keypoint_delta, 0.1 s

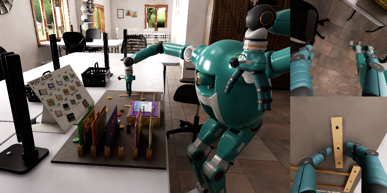R -112 503 1398, 1 100 -1, -15 1 99, 35, tips 0 -26 145, 12 25 146, -12 26 146. L 319 222 590, 0 100 0, -35 0 94, 126, tips 0 75 145, 12 -74 147, -12 -74 147. Base. Camera 1275, 0 35 94, 100 -1 0

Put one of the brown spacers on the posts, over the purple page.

R500505500501500496499500505t500500500i500500500m500500500
